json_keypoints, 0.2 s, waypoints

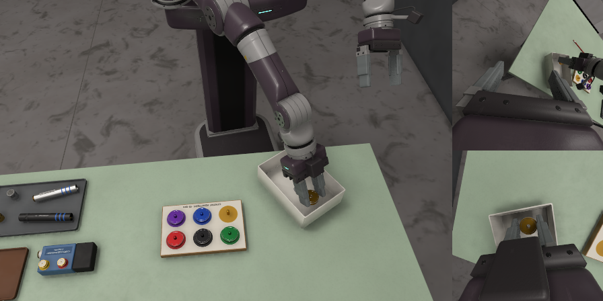R 692 55 912, 43 18 -89, 39 -92 0, 37. L 492 276 1048, 72 -9 -69, 19 -93 32, 94. Camera 1090 -192 1669, -60 7 -79, 18 98 -5
{"right": {"points": [640.9, 33.3, 1018.3, 681.3, 80.6, 911.8, 703.4, 28.5, 912.1]}, "left": {"points": [405.8, 286.3, 1130.4, 503.3, 223.1, 1066.0, 481.4, 329.0, 1029.9]}}

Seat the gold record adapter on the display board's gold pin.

{"right": {"points": [639.5, 9.5, 1045.2, 681.3, 51.9, 938.6, 698.7, 11.0, 938.5]}, "left": {"points": [405.6, 286.5, 1130.4, 503.2, 223.4, 1065.9, 481.3, 329.3, 1029.9]}}
